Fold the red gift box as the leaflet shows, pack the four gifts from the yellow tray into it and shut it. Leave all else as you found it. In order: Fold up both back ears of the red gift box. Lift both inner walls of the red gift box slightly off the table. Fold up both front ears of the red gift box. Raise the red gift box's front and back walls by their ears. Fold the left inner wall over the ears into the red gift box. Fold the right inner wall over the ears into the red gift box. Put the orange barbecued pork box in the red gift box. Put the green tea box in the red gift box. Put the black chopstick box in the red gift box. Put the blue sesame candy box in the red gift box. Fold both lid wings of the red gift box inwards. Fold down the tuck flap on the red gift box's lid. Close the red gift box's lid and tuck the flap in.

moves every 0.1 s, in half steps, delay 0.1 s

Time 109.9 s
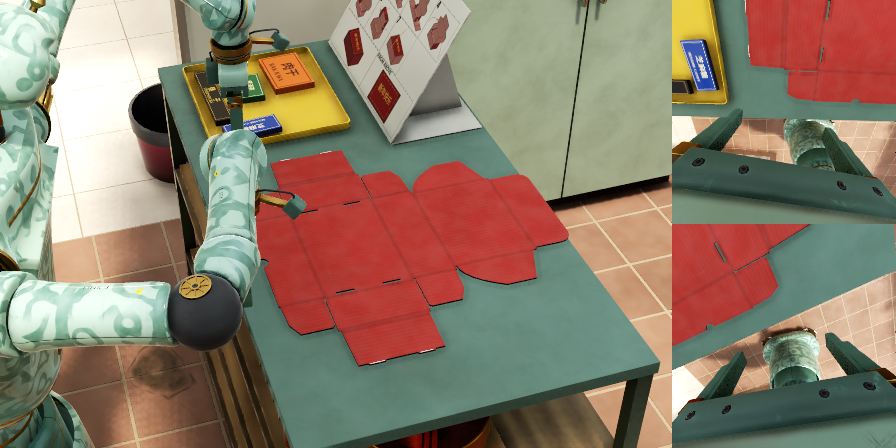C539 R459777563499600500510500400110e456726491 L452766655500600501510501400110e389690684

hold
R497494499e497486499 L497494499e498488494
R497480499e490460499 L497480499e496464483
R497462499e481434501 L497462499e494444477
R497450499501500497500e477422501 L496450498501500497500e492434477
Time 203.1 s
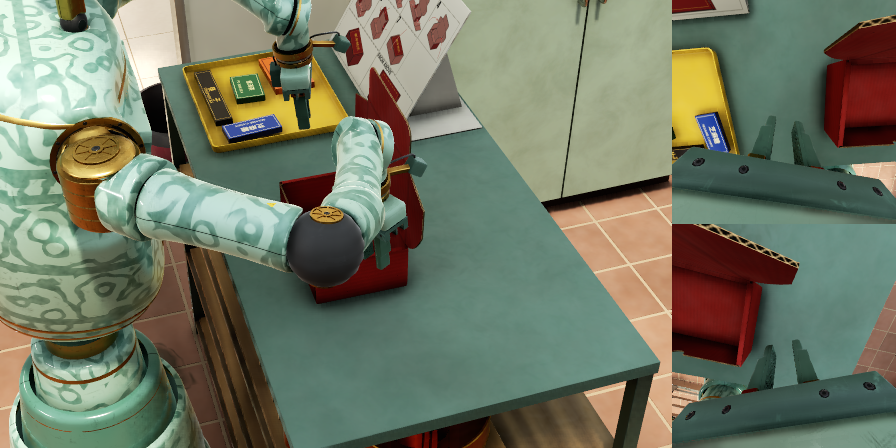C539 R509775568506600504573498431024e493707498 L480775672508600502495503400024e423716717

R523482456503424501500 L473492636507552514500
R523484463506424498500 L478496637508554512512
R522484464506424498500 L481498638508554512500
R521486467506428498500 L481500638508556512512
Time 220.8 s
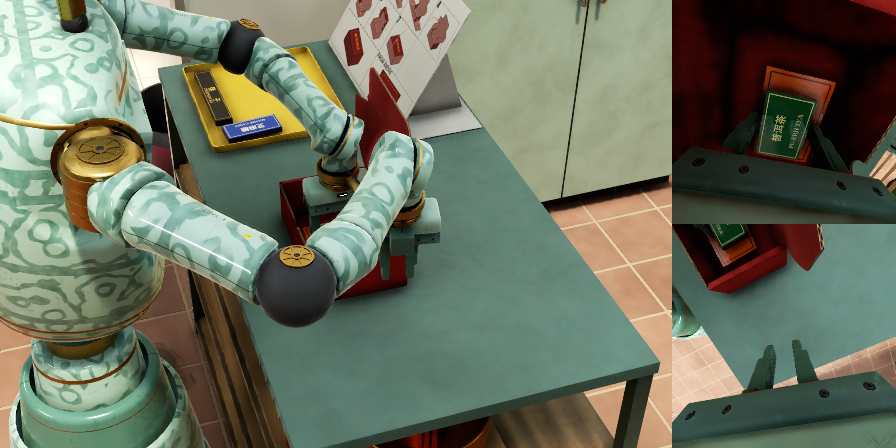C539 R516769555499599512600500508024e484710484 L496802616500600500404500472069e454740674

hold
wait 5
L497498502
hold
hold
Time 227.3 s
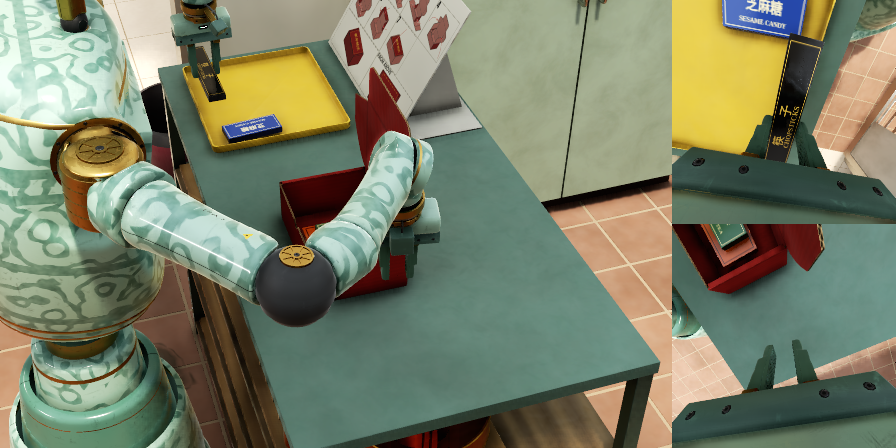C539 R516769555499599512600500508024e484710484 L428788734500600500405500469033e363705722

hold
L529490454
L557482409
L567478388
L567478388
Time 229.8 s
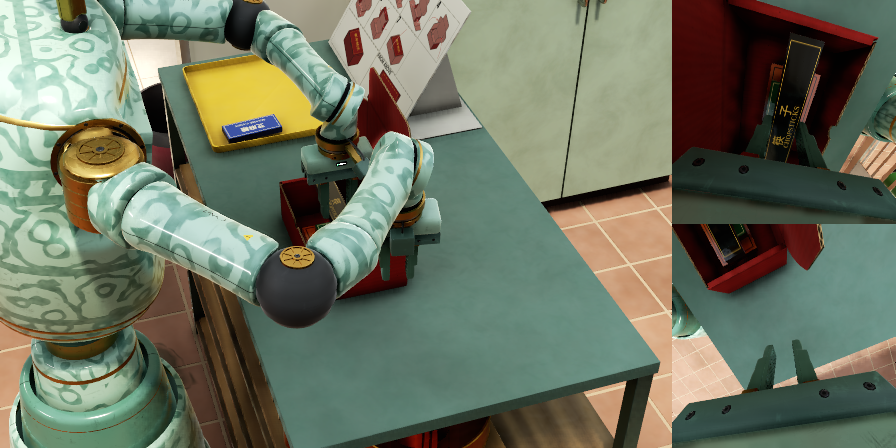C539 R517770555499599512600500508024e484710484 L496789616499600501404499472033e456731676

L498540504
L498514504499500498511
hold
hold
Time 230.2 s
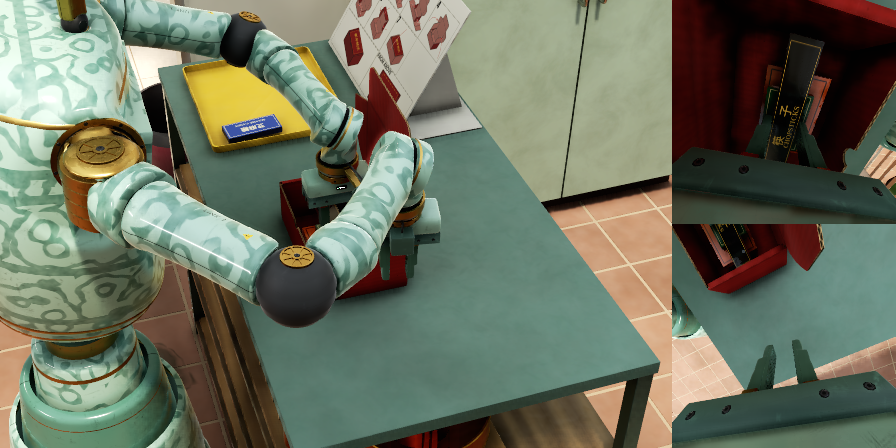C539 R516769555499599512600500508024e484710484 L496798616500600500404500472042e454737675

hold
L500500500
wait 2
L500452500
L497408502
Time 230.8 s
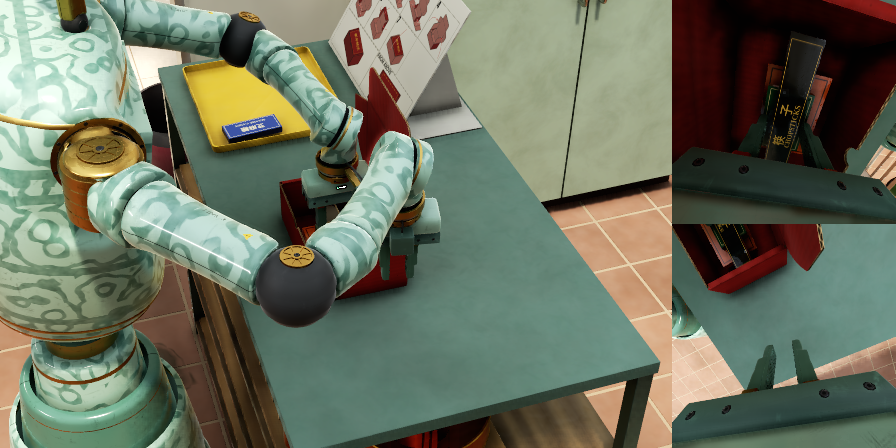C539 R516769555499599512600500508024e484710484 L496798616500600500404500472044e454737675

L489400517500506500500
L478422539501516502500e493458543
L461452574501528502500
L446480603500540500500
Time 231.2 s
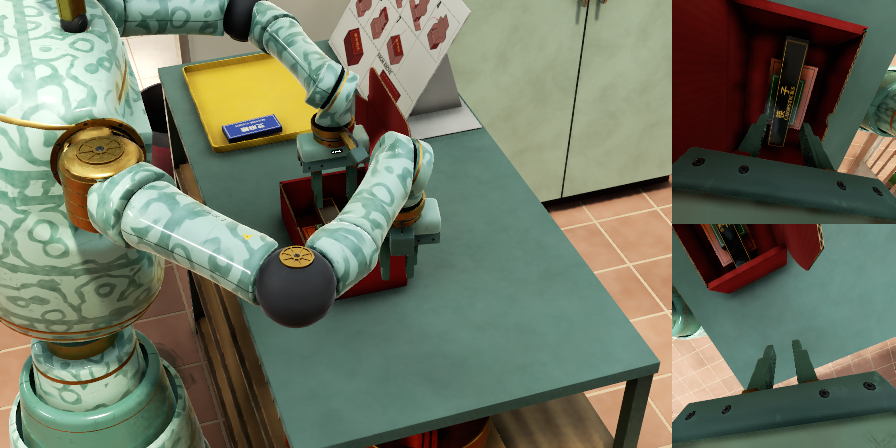C539 R516770555499599512600500508024e484710484 L494780620501600500403501477044e455726681

L437492619500544500500
L434496621501546502500
L436498620501548502500
L435502618501550502500e392512579
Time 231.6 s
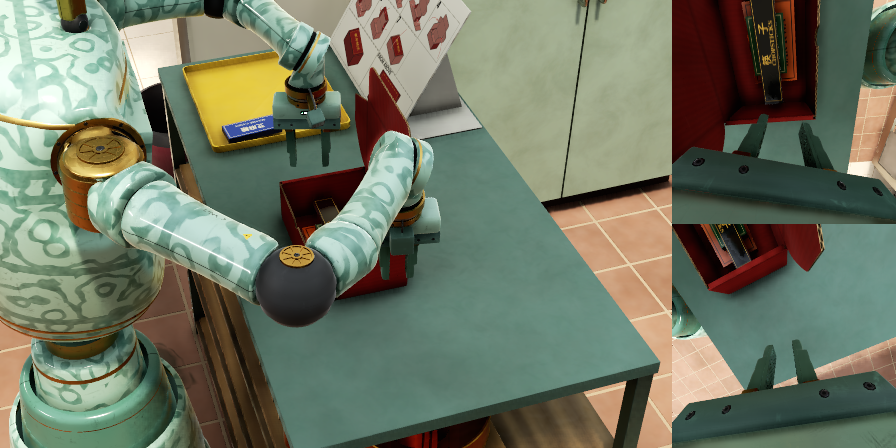C539 R516769555499599512600500508024e484710484 L482777643501600500400501507044e440726702

L435506618501552502500
L435512615501556502504
L437518614502560499500
L438524613502564499504
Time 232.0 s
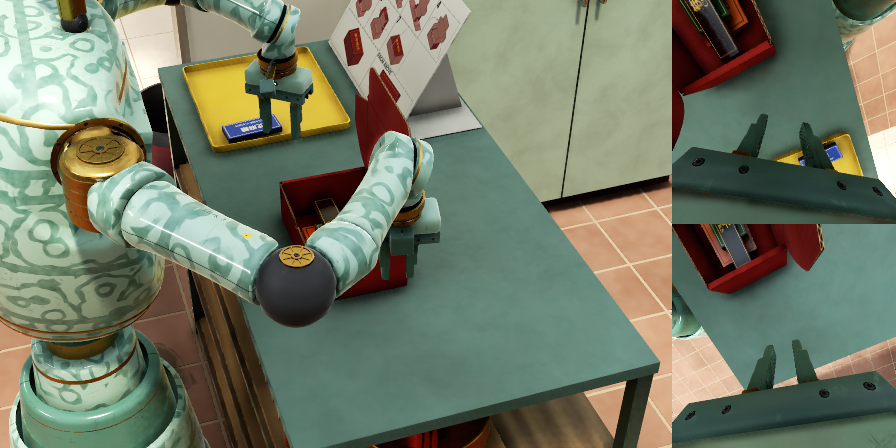C539 R516769555499599512600500508024e484710484 L469779668500600499410500543048e416728717

L437526612503564501500
L437526612501564502505
L439524610500564500500
L443522603502560499505
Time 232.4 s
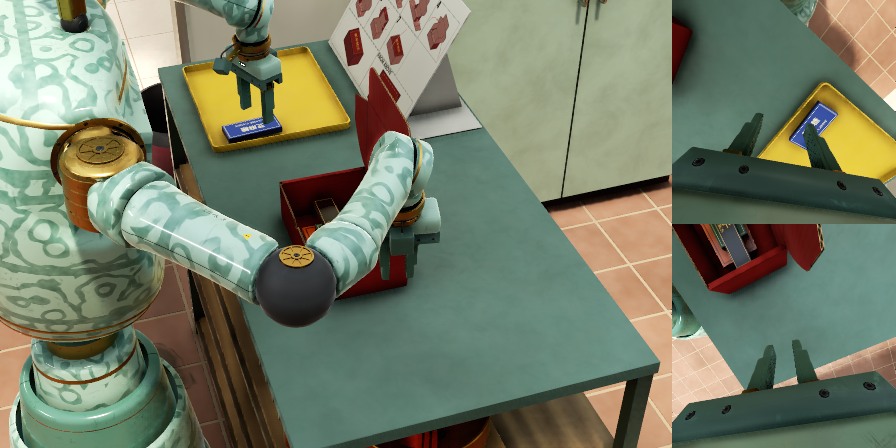C539 R516769555499599512600500508024e484710484 L456784691500600500439500579057e392724724

L464514565502540499500
L487504523
hold
hold
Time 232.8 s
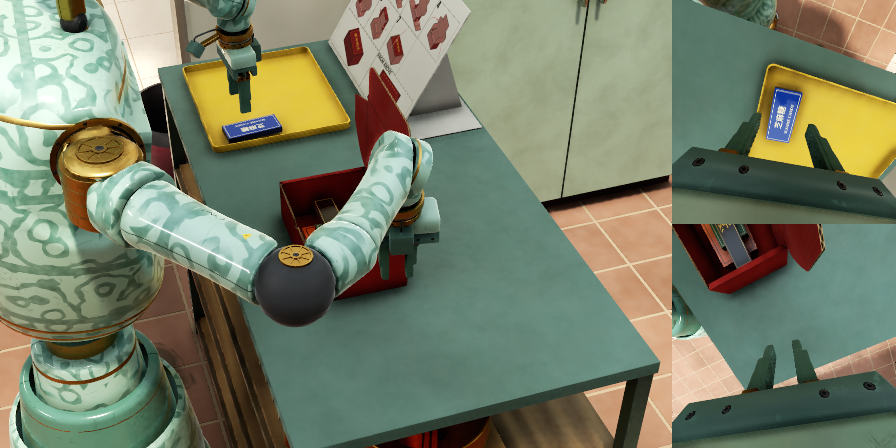C539 R516769555499599512600500508024e484710484 L448787706500600500464500593062e380718725

hold
hold
L513534508500498500500
L526566517
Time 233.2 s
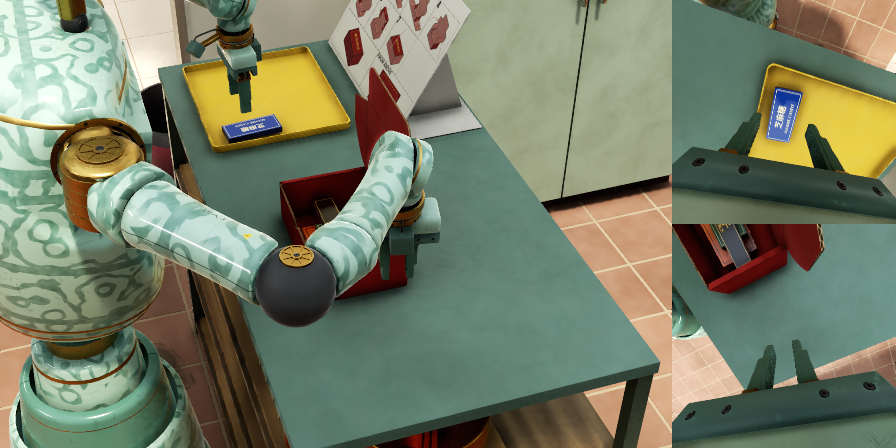C539 R516769555499599512600500508024e484710484 L448788706500600500464500593062e380718725

L522568514500498500500
L510552508
L501542502
L499534498
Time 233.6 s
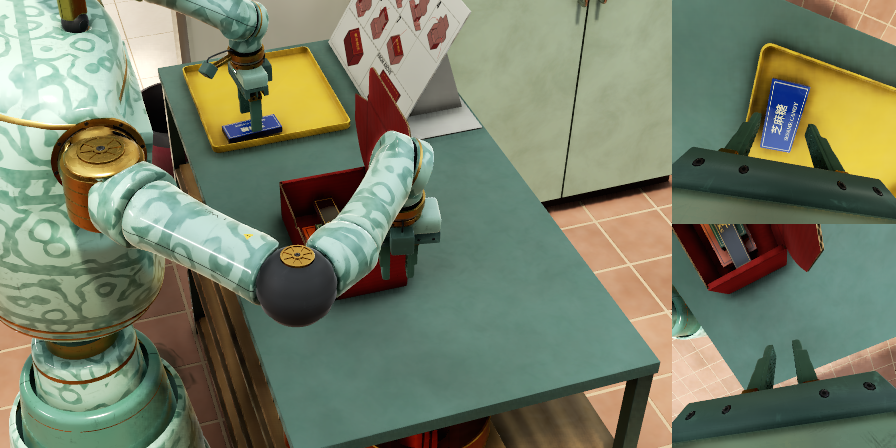C539 R516769555499599512600500508024e484710484 L452801708500600500463500593062e385725724

L499522498
hold
hold
hold
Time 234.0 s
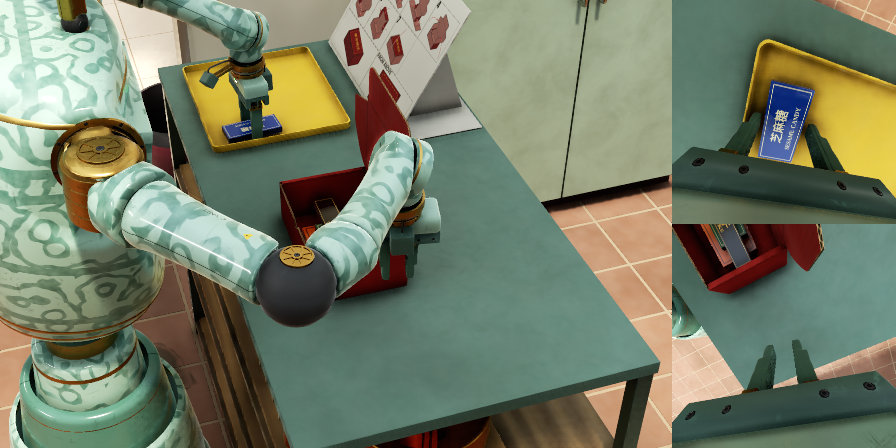C539 R516769555499599512600500508024e484710484 L452805708500600500463500593062e385727723

L500498500500500500460
L500498500500500500460
L500500500500500500460
L498500501500500500490
L497482499500500500490
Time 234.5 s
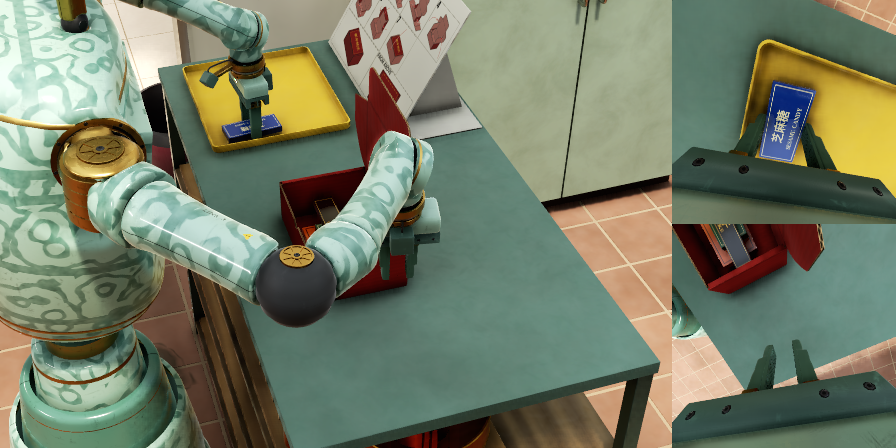C539 R516769555499599512600500508024e484710484 L452805708500600500463500593049e385727723

L496452498500500500490
L493428493
L484420487
L483440485
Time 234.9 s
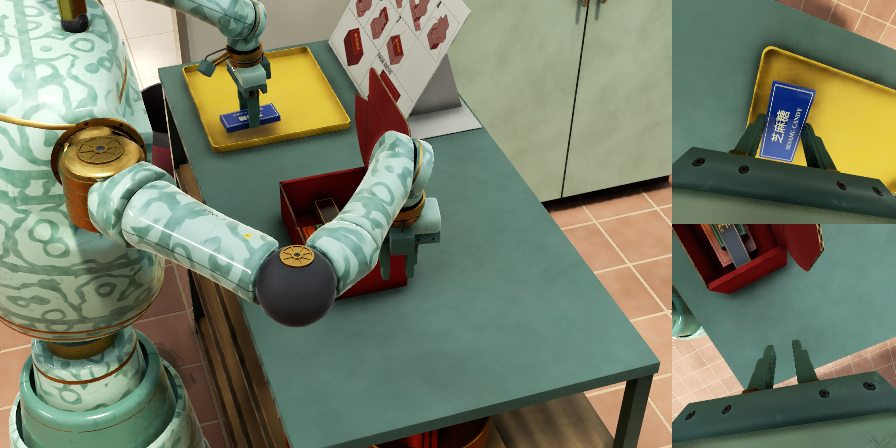C539 R516769555499599512600500508024e484710484 L452796707500600500463500593049e383723724

L492470491
hold
L500500500
hold
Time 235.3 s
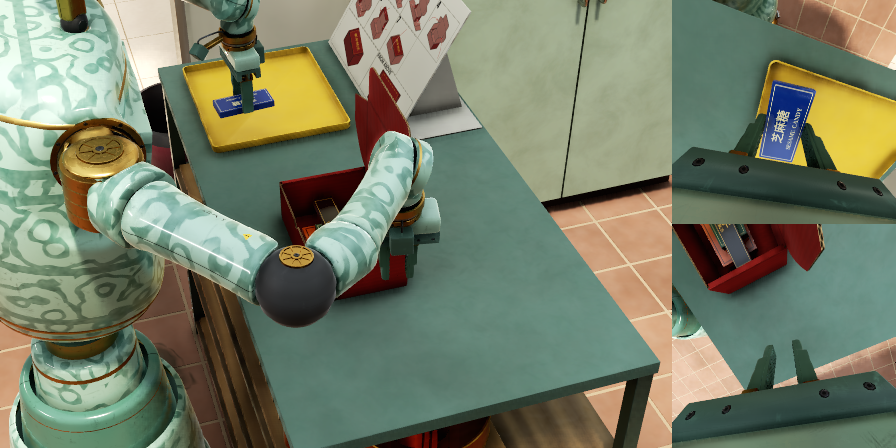C539 R516769555499599512600500508024e484710484 L450788706500600500463500593049e381720725

L508494483500486500500
L527486453500462500500
L542478429500446500500
L546476421500442500500
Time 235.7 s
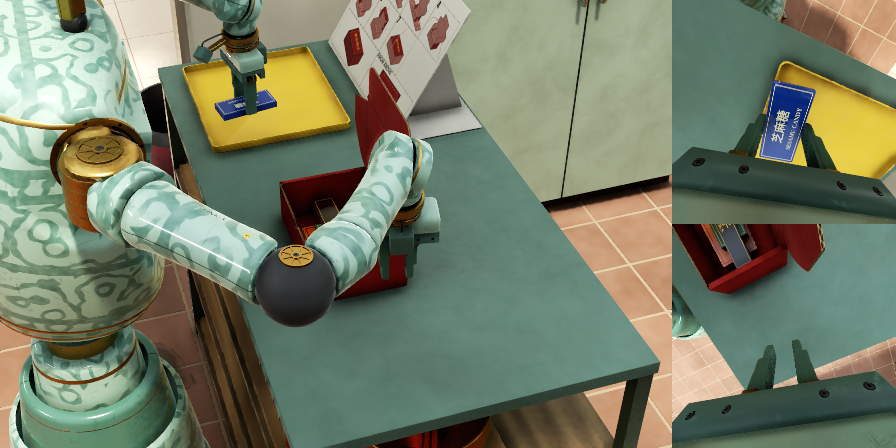C539 R516769555499599512600500508024e484710484 L452787701500600500451500587049e384722725

L544476422500440500500
L544478422498438501500
L544478422498440501500e584508482
L544478422500440500500
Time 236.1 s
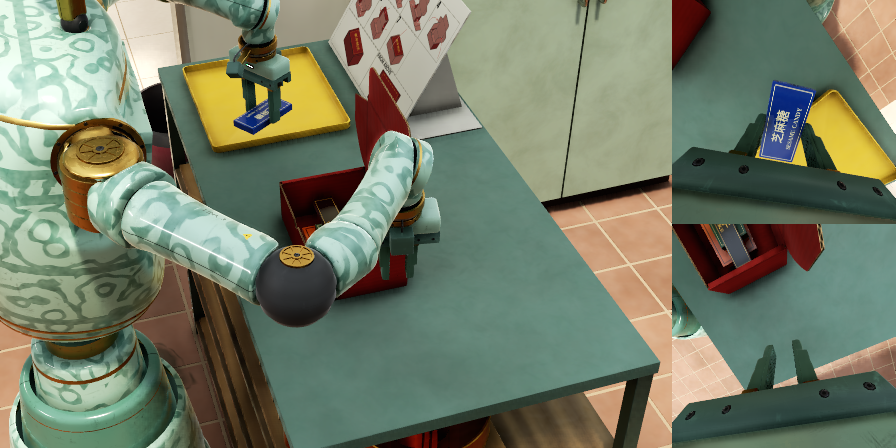C539 R516769555499599512600500508024e484710484 L462783685500600500419500558049e400728722

L544478422500440500500
L544480418498444501500
L545484412498450501500
L548488406500456500500
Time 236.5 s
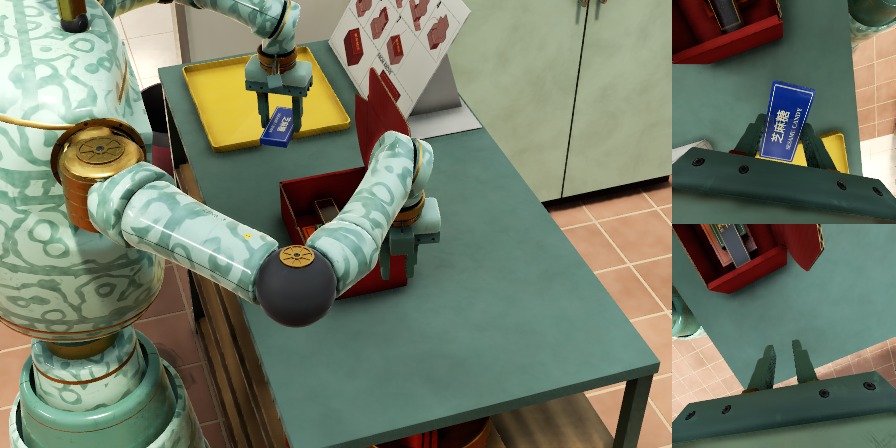C539 R516769555499599512600500508024e484710484 L471778668500600500402500520049e418727717

L549492397500464500500
L550496392500470500500
L551500389499474498500
L552502386499478498500
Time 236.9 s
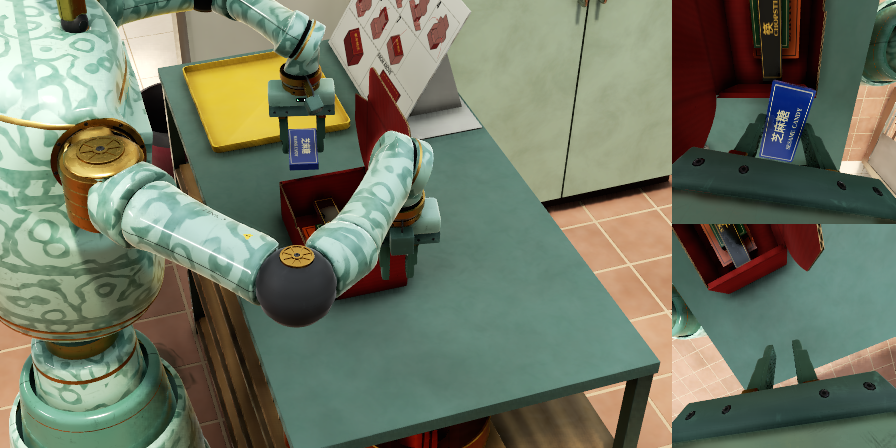C539 R516769555499599512600500508024e484710484 L482777647499600501400499492049e439726704

L552504386499480498500e571506405
L551506389499480498500e560508400
L538528412499484498500
L522560450499490498500
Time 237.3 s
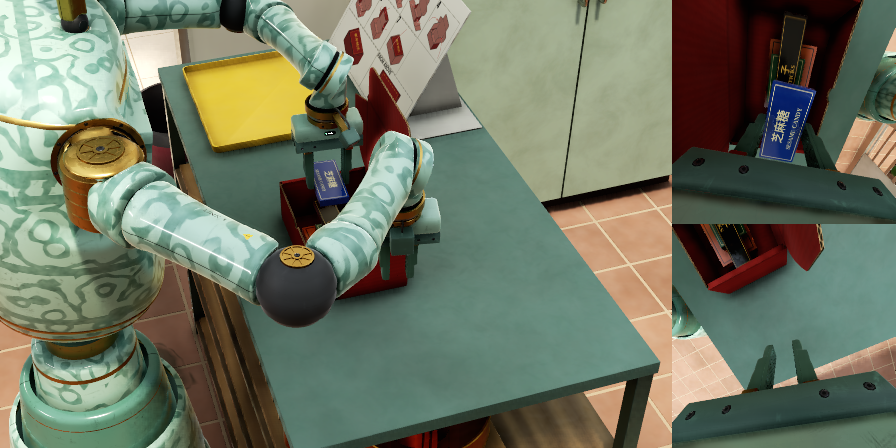C539 R517769555499599512600500508024e484710484 L493778623499600501403499476049e454726683

L508578480
L502572496
L498550501
L497524502
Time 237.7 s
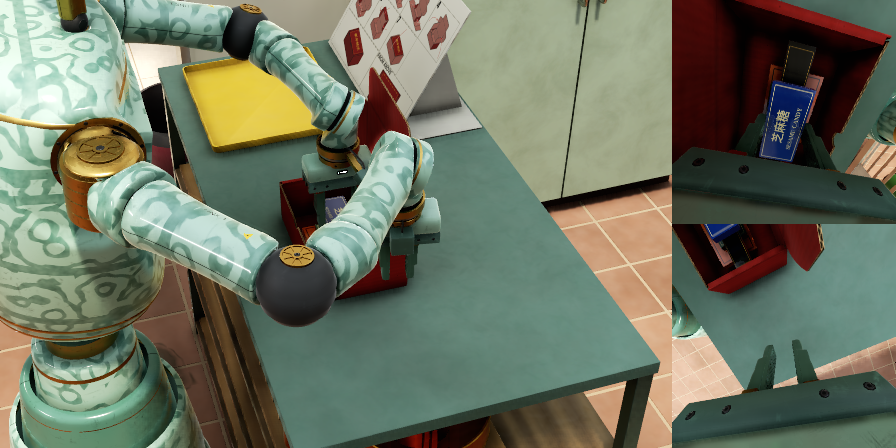C539 R516770555499599512600500508024e484710484 L496792616499600501404500472049e455734675

L498506501499500498510
hold
hold
hold
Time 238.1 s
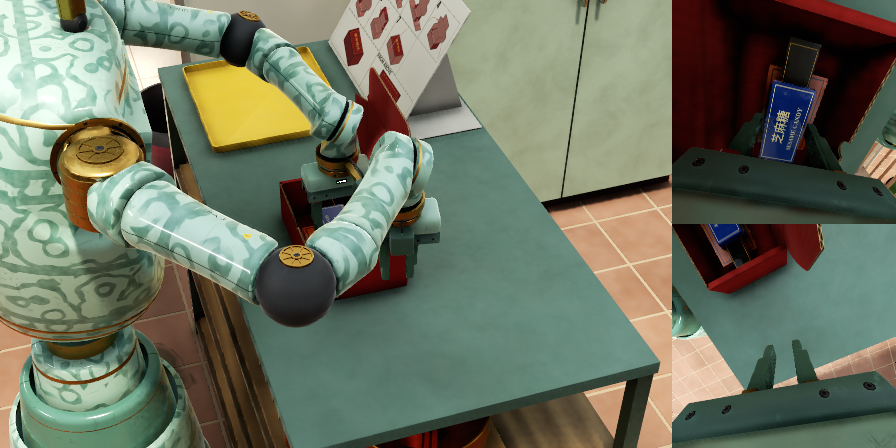C539 R516769555499599512600500508024e484710484 L496795616500600501404500472059e454737675

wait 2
R498494501 L498494501
R498480501e496492501 L498482501e500474500
R497464499e494482502 L500464500e498448497
R497450499e491470501 L499448498e497434495
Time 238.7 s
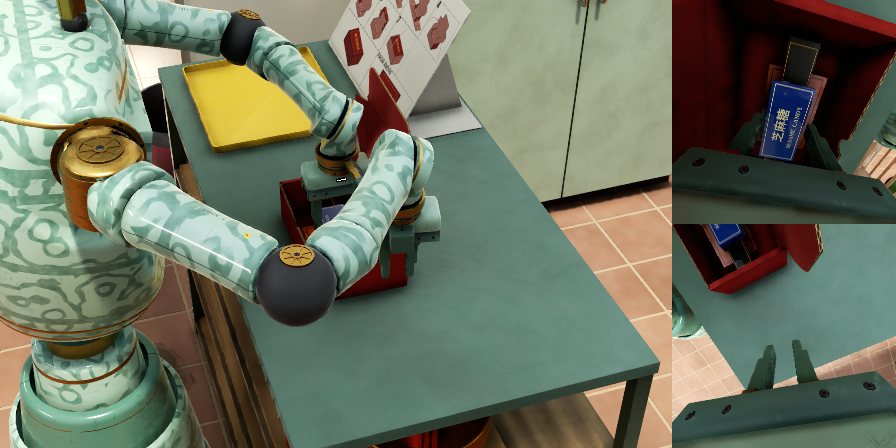C539 R516768556499599512600500508024e484709484 L496793616500600500404500472059e454735675

R497446499e492466503 L497446499e495436496
R500448500e492464503 L498450501e494442494
R500456500e492464503 L500456500e493446493
R500458500e493464504 L499458498e493450493
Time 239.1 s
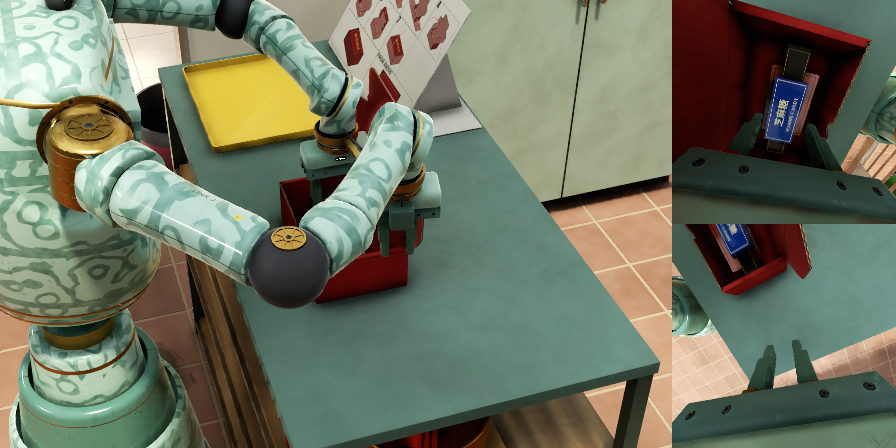C539 R516757555499599512600500508024e482702485 L496782616500600500404500472059e453721674

R500460500e493466504 L498460501e493454493
R500462500e493468504 L498464501e491456494
R500474500e493472504 L500474500e492462491
Re496486501
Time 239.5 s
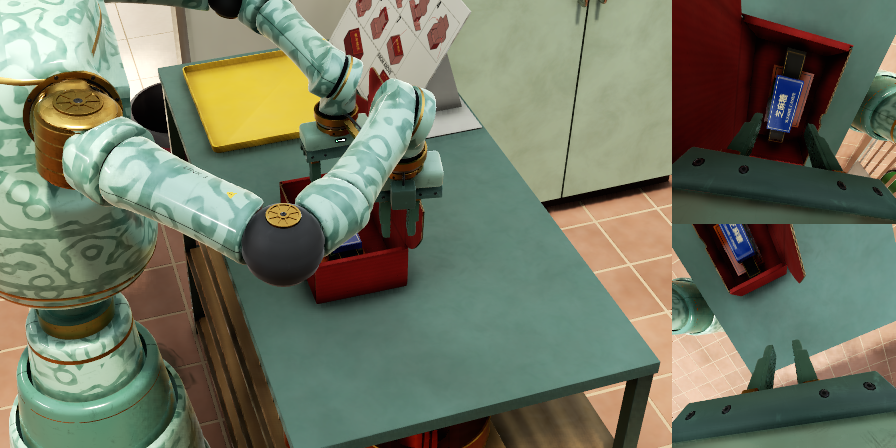C539 R516748555499599512600500509024e481695486 L496774616500600500404500472059e452711673

hold
hold
hold
hold
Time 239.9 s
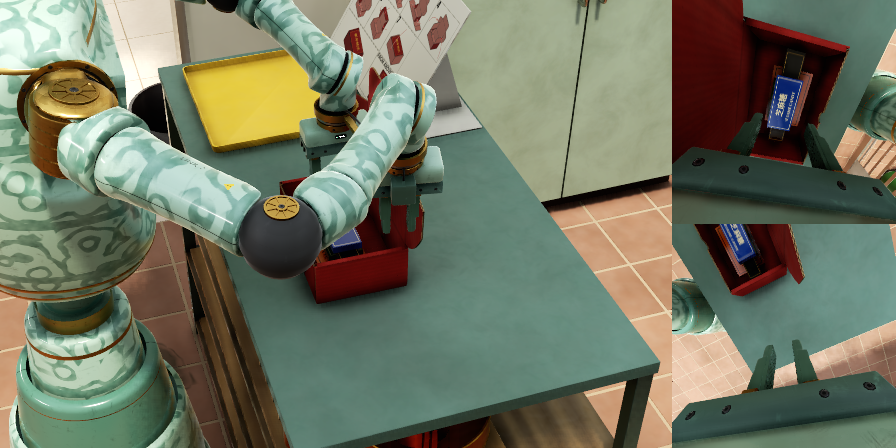C539 R517747555499599512600500508024e481693486 L496773616500600500404500472059e451709672

L487468538497496499500
L479438577496492498490
L475424596496492498500
L475426596496492501490
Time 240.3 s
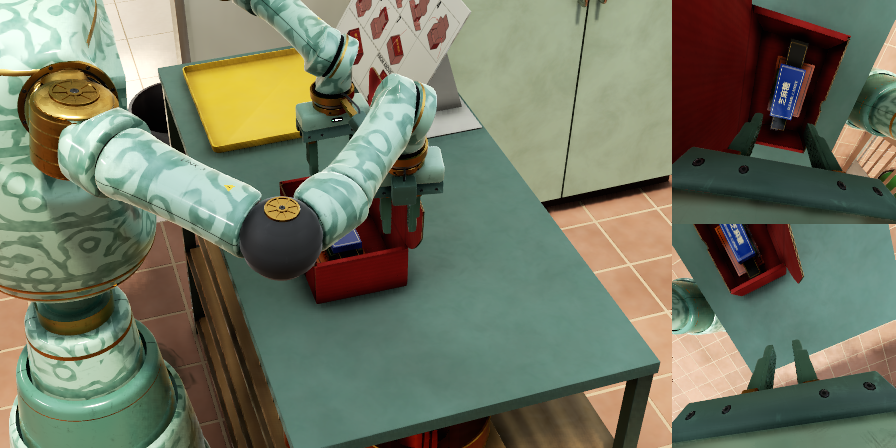C539 R517747555499599512600500508024e481693486 L494767624501600499405501469049e448705681

L480430593496490501500
R502498506 L489434592494490499489
R516498542 L510446594494488499500
R533496582 L534460595494488499500
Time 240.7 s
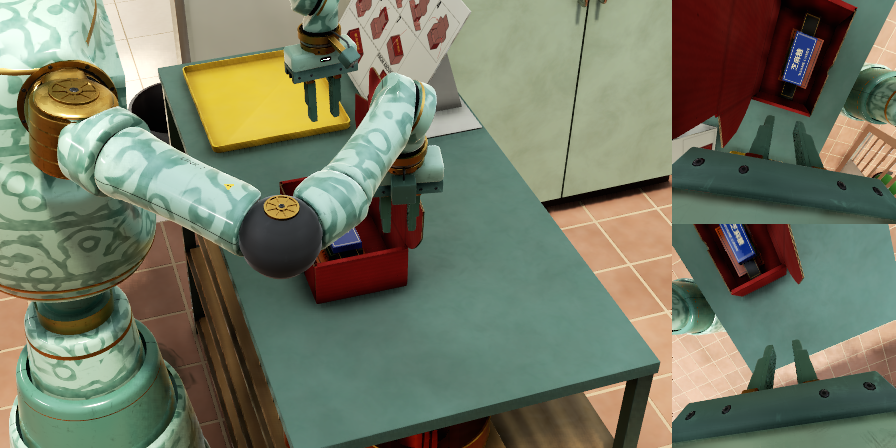C539 R517747556499599512600500508024e481693486 L490752643503600495407501463028e438696698

R544496603 L558476594492486498500
R544496598500500500500 L569484586493486497500
R525496563 L545492554496490498500
hold
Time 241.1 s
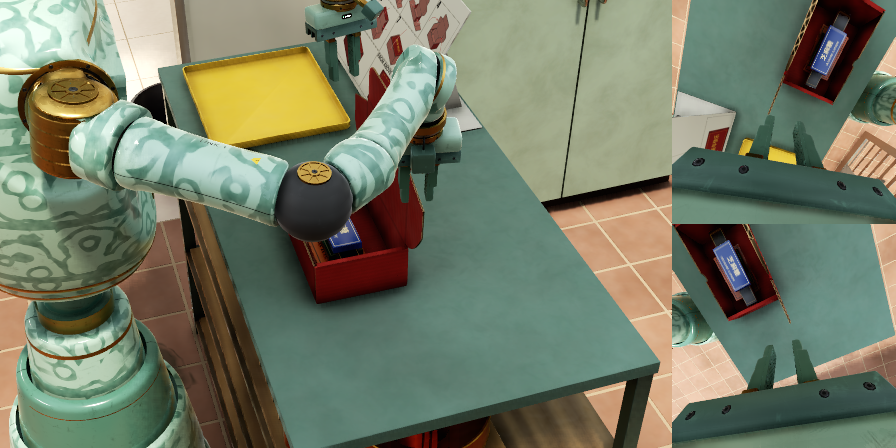C539 R525747574498599512600501508024e490693505 L501746663505599490411499454028e435694702

hold
hold
hold
L501500502
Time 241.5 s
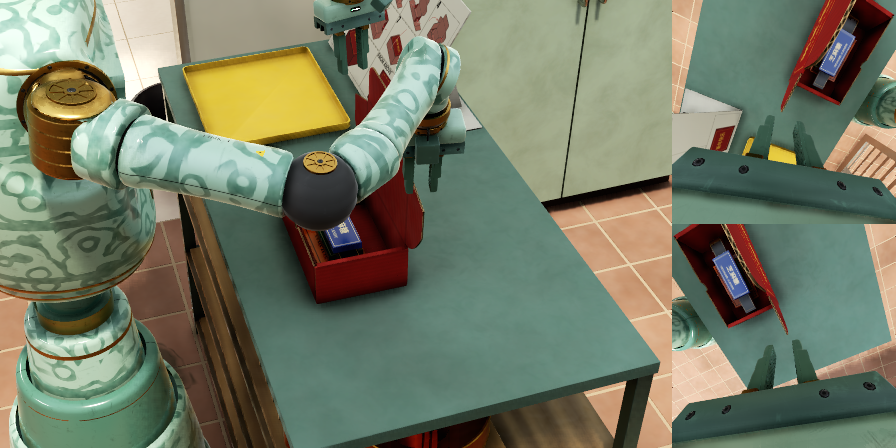C539 R526747577499599512600500508024e491693507 L503746665505599489412500453028e435694702

R498514511500502500500 L502514489500498500500
R496544529498504501500 L507542467500494500500
R495566532499506503500 L509566463498492501500
R499572520 L506572479
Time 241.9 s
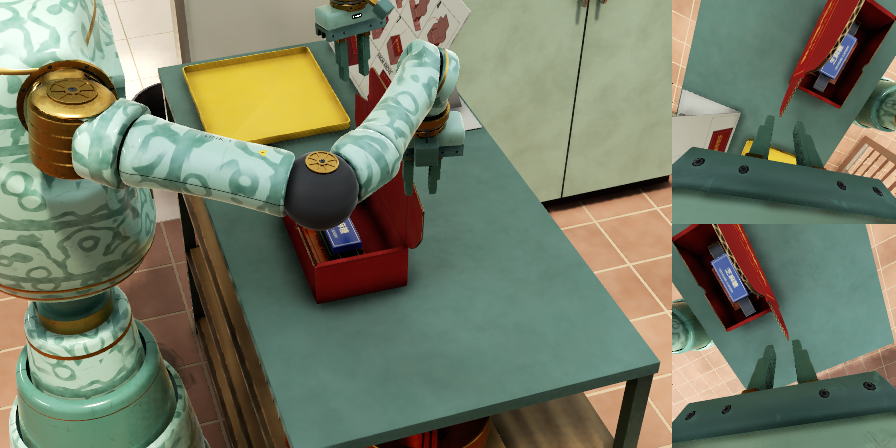C539 R525751580499599512600500507024e491696510 L503750662506599489413500451028e436696700

R496554505500506500500 L498554494500492500496
R492524498501516497500 L492524498502484499500
R483504497501536497485 L486502493502466499483
R470498498500558500500 L477496487500446500500
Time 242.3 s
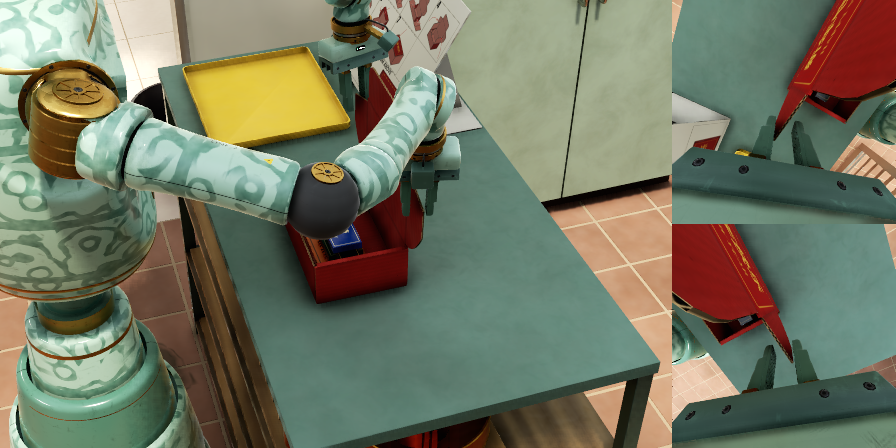C539 R525762582499599511600501500024e491701512 L504761659506599490417499445024e437702698

R462498504502578499500 L470498477500426500497
R457498512503596498497 L469498468499408498500
R459498518505606497497 L474498465498394497504
R472500516505590497500 L484498469498410497500
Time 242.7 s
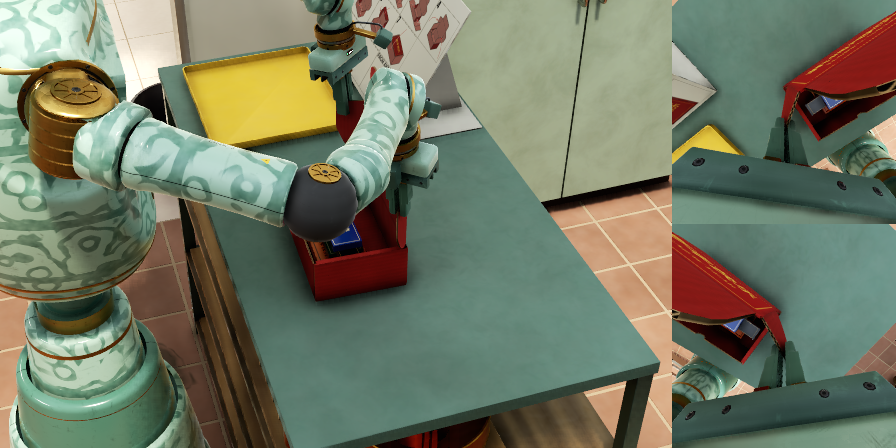C539 R517762583506599511586500449005e491699509 L499761655511599495455500411003e435700701

R488498511503548498500 L493498483499452498500
R497498502
hold
hold
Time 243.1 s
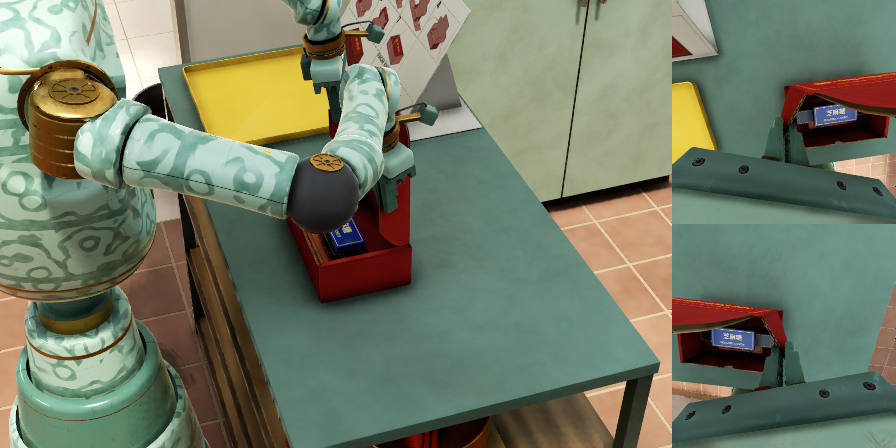C539 R514762586512599509559500419006e491697511 L497761651515599499494500400005e436698700

R493500504502522499500 L497498492501478497500
R489500512502546496500 L496500483499454496500
R485500524503572491500 L500498471502428492500
R485498532504590488500 L503498464503410491500
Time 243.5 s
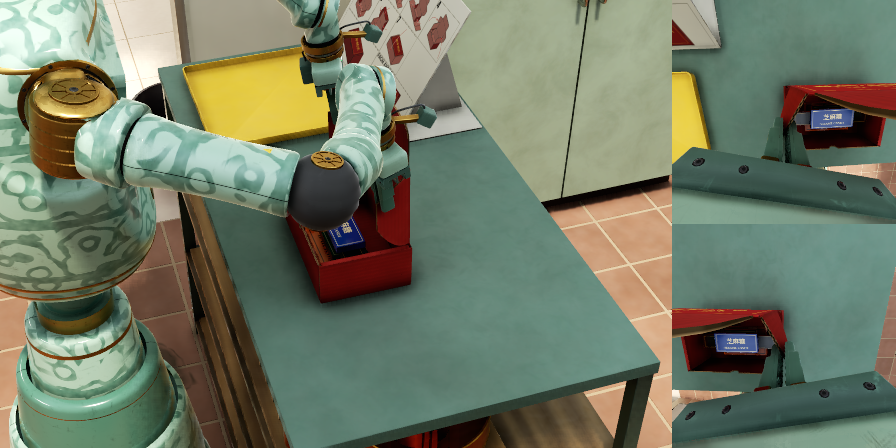C539 R513762587514599508546500411006e492697512 L497761649516599502509500400006e437697699

R488498529503584491500 L505498468504416492500
R496498519501564494500 L507498481504436495500
R503498493500524500500 L498498508500476500500
R509498467499486506519 L491498533498514504520
